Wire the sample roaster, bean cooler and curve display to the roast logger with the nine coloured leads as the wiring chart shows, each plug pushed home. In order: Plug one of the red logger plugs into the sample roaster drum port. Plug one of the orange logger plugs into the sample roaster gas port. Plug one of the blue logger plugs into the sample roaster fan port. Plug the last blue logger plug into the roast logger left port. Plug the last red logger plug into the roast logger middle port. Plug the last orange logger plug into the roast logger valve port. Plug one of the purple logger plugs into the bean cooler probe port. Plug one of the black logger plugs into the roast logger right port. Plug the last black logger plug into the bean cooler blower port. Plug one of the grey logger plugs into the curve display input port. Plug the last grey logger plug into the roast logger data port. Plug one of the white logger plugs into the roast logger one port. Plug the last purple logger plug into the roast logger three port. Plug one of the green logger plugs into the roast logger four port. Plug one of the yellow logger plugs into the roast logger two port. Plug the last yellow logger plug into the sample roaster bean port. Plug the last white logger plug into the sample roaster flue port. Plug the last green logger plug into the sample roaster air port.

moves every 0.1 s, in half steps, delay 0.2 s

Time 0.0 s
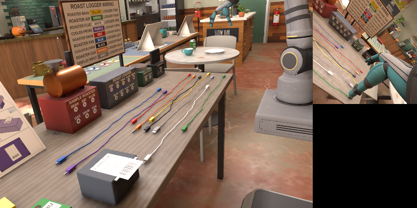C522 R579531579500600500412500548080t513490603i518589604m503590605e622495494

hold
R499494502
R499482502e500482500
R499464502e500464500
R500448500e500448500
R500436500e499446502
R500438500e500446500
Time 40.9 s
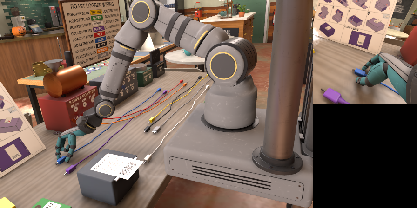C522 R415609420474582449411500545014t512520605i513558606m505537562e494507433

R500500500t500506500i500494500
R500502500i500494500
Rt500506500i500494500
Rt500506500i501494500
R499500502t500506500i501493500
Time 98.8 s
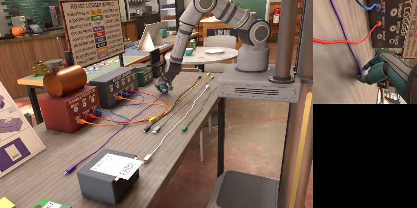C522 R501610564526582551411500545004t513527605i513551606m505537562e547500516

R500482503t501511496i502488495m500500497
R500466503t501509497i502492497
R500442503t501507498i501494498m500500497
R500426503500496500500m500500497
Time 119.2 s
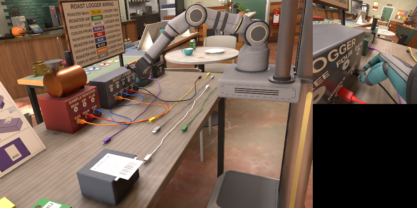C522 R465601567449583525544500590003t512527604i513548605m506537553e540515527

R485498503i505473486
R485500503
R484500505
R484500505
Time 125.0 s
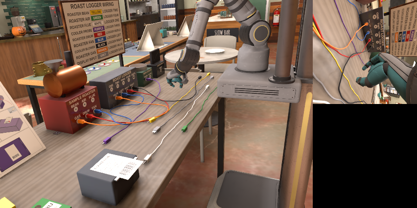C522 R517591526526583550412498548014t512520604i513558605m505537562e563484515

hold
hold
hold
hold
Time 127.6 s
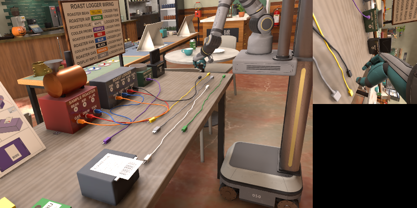C522 R558591609526582551411500546014t512520604i513558605m505537562e603483598

hold
hold
hold
R496508509
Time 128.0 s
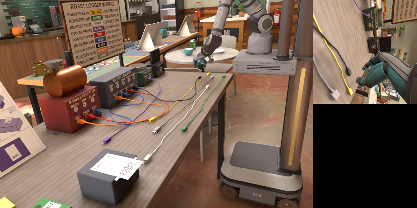C522 R558591609526582551411500546014t512520604i513558605m505537562e604483599

R491520516
R485536526500502500500
R482548534
R488556536
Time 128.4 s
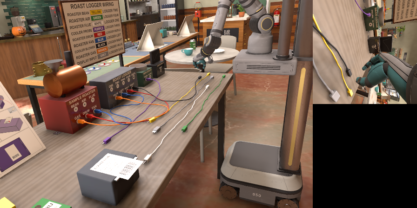C522 R557594611527582551411501546014t512520604i513558605m505537562e601485599

R498560536
R505554529
R509546524
R509538517
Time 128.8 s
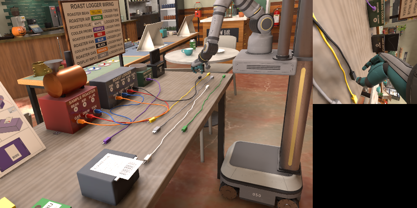C522 R555603617527582551411500546014t512520604i513558605m505537562e594491599

R509530514
R506518509
hold
R500502503
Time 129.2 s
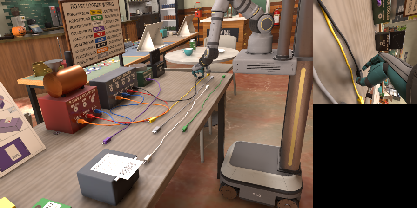C522 R557609619527582551411500546014t512520604i513558605m505537562e591495599

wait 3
Rt501502500i500498500
R499502502t501504500i500496500
Rt500504500
Rt500503500i500496500
Rt500503500i500496500
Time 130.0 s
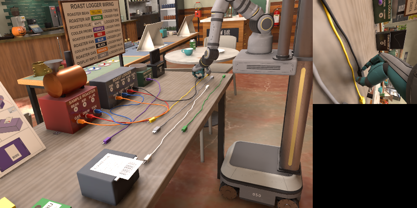C522 R557610620527582551411500546010t513523604i513555605m505537562e591495599

Rt500503500i500496500
R502498501i500496500
R502494501t499503500i500496500
R502480501t500503500i501495500
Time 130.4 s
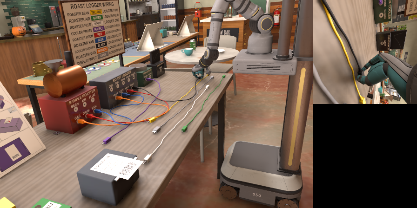C522 R557610620527582551411500546006t513526604i513552605m505537562e591495599

R500464503i500497499
R499438502t501507498i501492497m500500498
R497422500502498504500t502513496i502488495m500500497
R487420497507488508500
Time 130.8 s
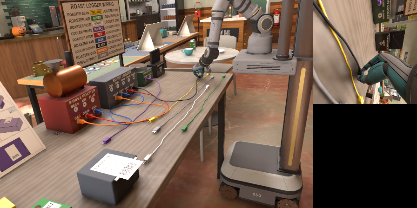C522 R557606620527582551411500546004t513526605i513550606m505537562e594491600

R476432495511478511500t501514495i502488495m500500497
R464456490515468517500m500500497
R460480490518464519500
R459496488519462522500t502513496m500500497
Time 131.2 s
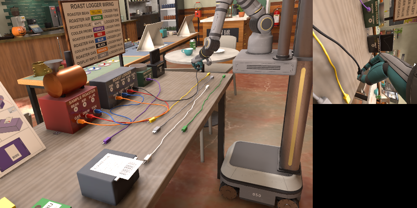C522 R554594619519581556408494539003t513527604i513549605m505537559e602485600

R457502490519462522500
R457504490519460522500
R457504490519460522500m500500498
R456504489518458519500
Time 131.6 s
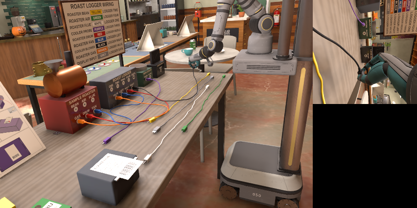C522 R546592617496575566404480517003t513528604i513549605m505537556e599488597

R456504489517458518500
R454504490515456514500i502488496m500501498
R452504491514454511500
R449502491511452506500
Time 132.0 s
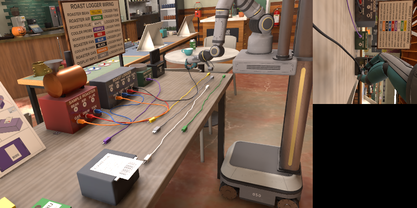C522 R538593615472566570405469492003t513528604i513549605m505537554e594492595

R448502493509452502500
R449502494508452496500
R449502494507454490500
R448500493505454486500
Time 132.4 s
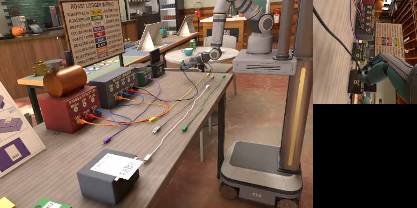C522 R528593613450560562413468461003t513528604i513549605m505538553e592495597

R448498493503456482500
R449498494501456478500
R451498495501458476500
R451498495502458474500
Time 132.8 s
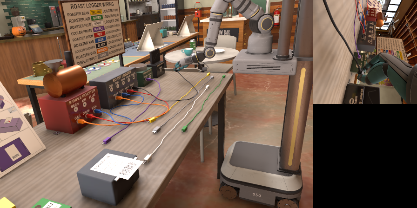C522 R519593611442563552422476442003t513528604i513549605m505538553e592494602

R452498496502460471500
R454498495502460471500
R452500494502460471500
R450504497502460471500
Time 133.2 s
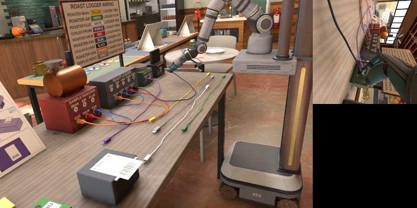C522 R511594609442572538436488425003t513528604i513549605m505538553e592493608

R443508502502464474500
R437520517502474481500
R436532524501484488500
R446536524
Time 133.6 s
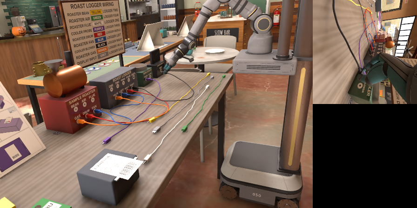C522 R502595608447580527452498412003t513528604i513549605m505538553e589499619

R460532520
R476520512500498500500
hold
hold
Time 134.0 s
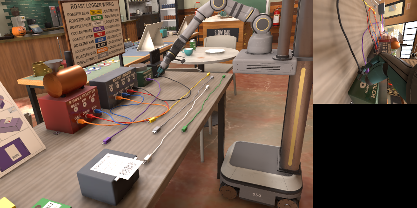C522 R494601612449582525457500410003t513528604i513549605m505538553e584508621

hold
hold
R489498504498498499500
R480498510498494496500
R473498512
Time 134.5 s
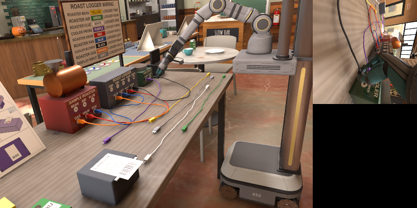C522 R493601612448582524457500410003t513528604i513549605m505538553e583509620

R476498512
R480498510500498497500
R484498508
hold
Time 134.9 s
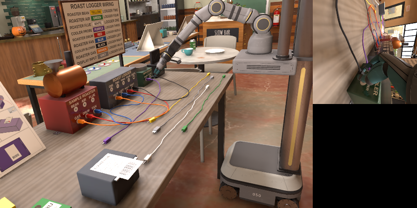C522 R489601614449583522459500409003t513528604i513549605m505538553e581513619

R494498505
hold
hold
Rt498512496i502487495
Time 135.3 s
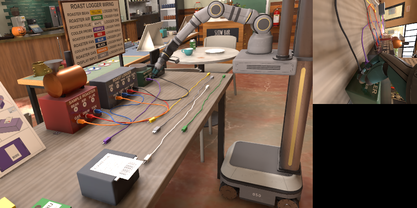C522 R487601614450584522460500408003t515528604i513549605m505538553e581514618

hold
R499500504t499519492i504480491
R502500504t500525488i505474487
R499500504t500526488
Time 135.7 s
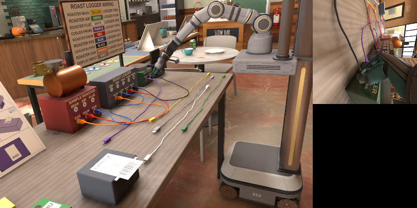C522 R487601614450584522460500408003t515528604i513549605m505538553e581514618

R495500506i505474486
R490500510
R489500511
R487498513
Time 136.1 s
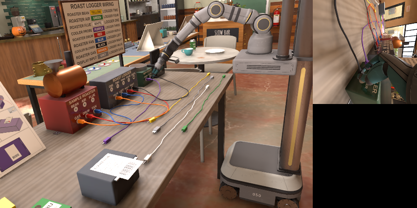C522 R487601615450584522460500408002t515529604i514549605m505538553e580514618

R486498515
R485500516
R485500516
R484502518
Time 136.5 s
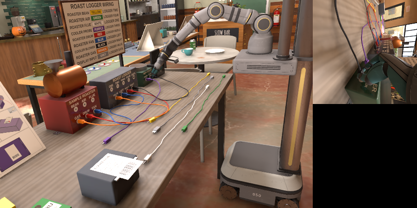C522 R486601615450584521460500408002t516529604i514549605m505538553e580516618

R485502513
R482500514
R480500513t500525488
R479500514
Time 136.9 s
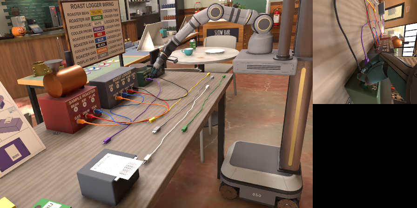C522 R485601616450584521461500408002t516529604i514549605m505538553e580517618

R483502515
R486502515
R491502511
hold
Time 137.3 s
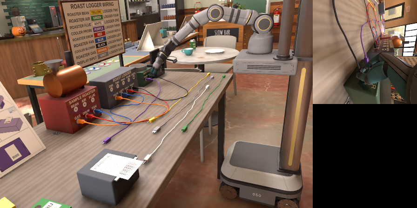C522 R484601616450584521461500408001t519529603i514549605m505538553e579518618

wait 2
R491502508t498519493i503479491
R492502507t499507498i501493498
Rt500499500i500501500
R492502504t500499500i501501500
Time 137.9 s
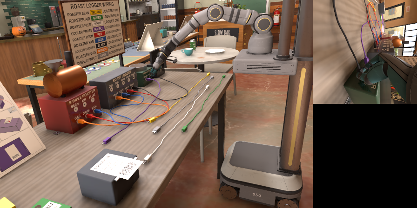C522 R484601616450584522460500408002t519529604i514549605m505538553e579517618

R494502501t499498500i500501500
R502498497t500498500i500501500
R509486494t499495500i500506500m500500501
R518472493t496491500i499508500m500499504
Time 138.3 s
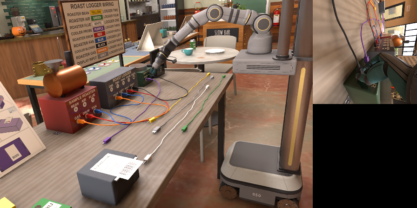C522 R483601617450584522460500408006t519527604i514551606m505538553e579518618

R530450488t495492501m500500505
R545440484499504502500t495495501m500500505
R571446484498516506500t497499500m500500505
R595462482498526509500i499501500m500499504
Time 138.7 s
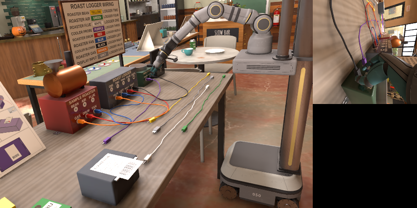C522 R486596615450584522460500408017t515519604i514559606m505538557e582509617

R609484483498532509500m500500502
R612498482498534506500m500500501
R607506486499536504500m500500501
R604506489498542506500
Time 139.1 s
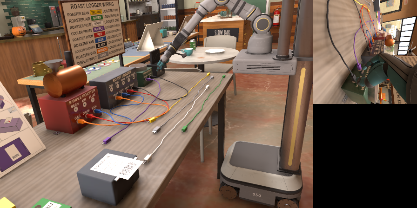C522 R501590612449581528447496415017t513519604i513560606m505537561e593494618

R600504491500546507500
R594504492499548504500m500500501
R588502494500550503500
R580502494500550500500
